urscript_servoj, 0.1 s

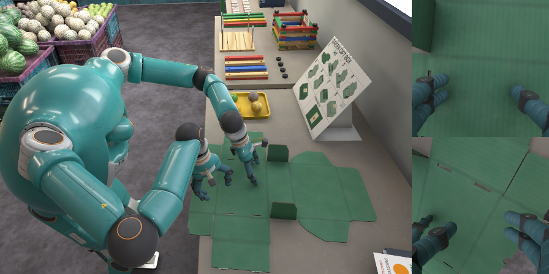R joints 93 60 -63 124 -108 85 57, 464 -96 88, 26 12 -96, -85 -45 -29, 59, tips 0 -38 145, 12 37 146, -12 38 147. L joints 92 38 -65 92 -126 88 -17, 583 52 22, 35 5 -93, 3 -100 -4, 78, tips 0 48 146, 12 -47 147, -12 -48 146. Torso joints 404. Base. Camera 535 -711 790, -12 77 -63, 99 12 -4
servoj([1.6243, 1.0407, -1.0980, 2.1654, -1.8821, 1.4792, 0.9937]) # right
rq_move(137) # right
set_thumb([0.000, -0.038, 0.145]) # right
set_index([0.012, 0.037, 0.146]) # right
set_middle([-0.012, 0.038, 0.147]) # right
servoj([1.5986, 0.6606, -1.1371, 1.6105, -2.1931, 1.5346, -0.2908]) # left
rq_move(97) # left
set_thumb([0.000, 0.048, 0.146]) # left
set_index([0.012, -0.047, 0.147]) # left
set_middle([-0.012, -0.048, 0.146]) # left
set_torso([0.404])
set_base([0.000, 0.000, 0.0000])

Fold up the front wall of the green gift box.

servoj([1.6118, 1.0143, -1.1044, 2.2536, -1.9384, 1.5459, 1.2492]) # right
rq_move(136) # right
set_thumb([0.000, -0.039, 0.145]) # right
set_middle([-0.012, 0.037, 0.146]) # right
servoj([1.5895, 0.6605, -1.1410, 1.6049, -2.1948, 1.5220, -0.2947]) # left
set_thumb([0.000, 0.049, 0.146]) # left
set_middle([-0.012, -0.047, 0.147]) # left
set_base([0.000, 0.000, -0.0001])
